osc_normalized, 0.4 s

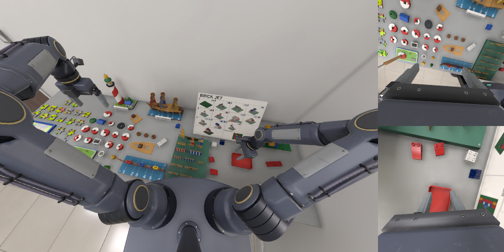R 345 -269 94, -3 25 -97, 99 13 0, 46. L 415 454 398, 0 0 -100, 0 -100 0, 110. Base. Camera 44 4 805, 56 3 -83, 6 -100 0

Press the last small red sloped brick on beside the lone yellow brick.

[-0.036, 0.613, -0.003, 0.091, 0.017, 0.090, 0.17, 0.000, 0.002, -0.001, 0.000, 0.000, 0.000, -1.00, 0.000, 0.000, 0.000]
